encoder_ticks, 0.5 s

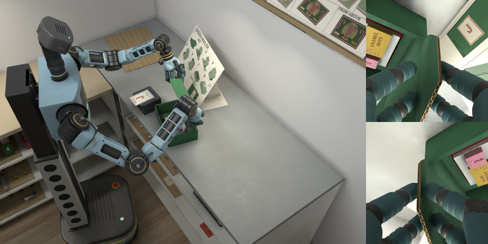R joints 47 26 -28 90 -123 94 65, 584 -138 182, 28 40 -87, -85 53 -3, 1, tips 18 -13 132, 19 5 131, -19 11 132, -19 -6 131. L joints 49 24 -28 88 -125 96 64, 584 142 181, 26 -36 -90, 85 53 3, 14, tips 19 13 132, 19 -18 131, -19 -16 131, -19 6 131. Torso joints 703. Base. Camera 237 -1227 1394, 17 66 -73, 96 -28 -2
2582,2340,1731,3077,644,3113,2786,1,18,-13,132,19,5,131,-19,11,132,-19,-6,131,2600,2326,1728,3053,627,3146,2778,14,19,13,132,19,-18,131,-19,-16,131,-19,6,131,703,0,0,2048

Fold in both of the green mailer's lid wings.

2427,2312,1816,3240,554,3062,3152,0,18,3,125,19,-12,122,-19,-11,123,-19,7,123,2458,2312,1810,3206,568,3096,3151,0,19,-1,126,19,-1,125,-19,1,124,-19,-7,124,704,0,0,2048
